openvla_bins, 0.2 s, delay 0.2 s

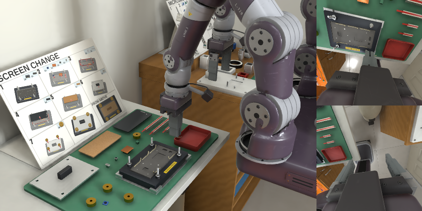R 212 -117 1307, 0 88 47, 54 -39 75, 94. L 49 74 1089, -2 89 46, 53 -38 76, 2. Base. Camera 682, 1 -88 -47

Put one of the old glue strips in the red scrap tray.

128 128 128 128 128 128 255 147 125 155 128 128 128 12 128 128 128
